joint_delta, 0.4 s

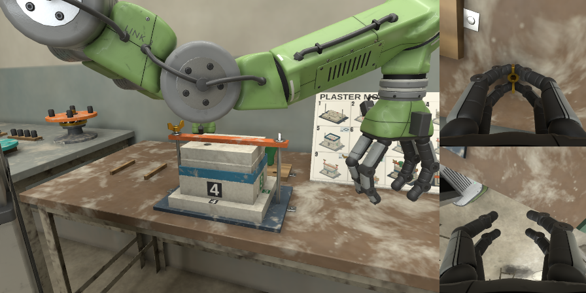R joints 30 -18 63 64 126 140 129, 422 -393 163, 0 0 -100, 84 -55 0, 48, tips 18 -32 147, 18 32 147, -18 31 147, -18 -31 147. L joints 14 14 35 32 30 -97 -29, 554 316 22, 0 0 -100, -71 70 0, 0, tips 19 8 147, 18 -7 147, -18 -6 146, -18 9 147. Torso joints 818. Base. Camera -43 -545 371, 59 75 -29, 78 -62 -4

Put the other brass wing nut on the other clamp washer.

R500499500501500500500501t500500500i500500500m500500500r500500500 L498478536512515466517500t500467476i500546461m500544462r500455463 B500500500
